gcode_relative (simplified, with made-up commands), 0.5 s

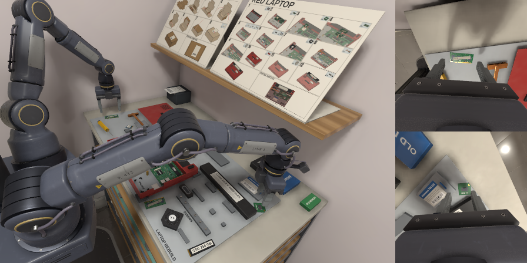R 643 -396 57, 1 0 -100, -56 -83 -1, 47. L 389 408 52, 0 0 -100, 98 -21 0, 77. Base. Camera 134 -632 620, 53 64 -55, 81 -58 10

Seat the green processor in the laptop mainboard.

T1 G91 G1 X-4.7 Y-6.2 Z-7.5 A0.0 B0.0 C-1.0 S47.0
